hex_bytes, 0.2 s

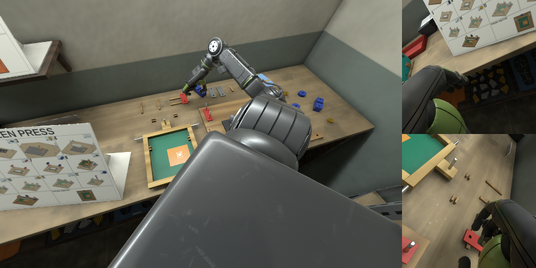R -27 504 553, 1 100 1, -95 1 -30, 26, tips 17 18 106, 16 75 108, 7 44 74, -10 41 65, -21 39 59. L -454 413 -202, 1 100 0, 54 0 -84, 96, tips 15 12 123, 21 -106 124, 4 -106 125, -13 -107 122, -28 -104 102. Base. Head -57 57. Camera 1382, 0 84 54, 100 0 0

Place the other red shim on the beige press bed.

6059138CF7FA768818BA68008008008008008008008008008008008008008008008007F9801800800800000800800800800800800800800800800800800800800800800800800800800
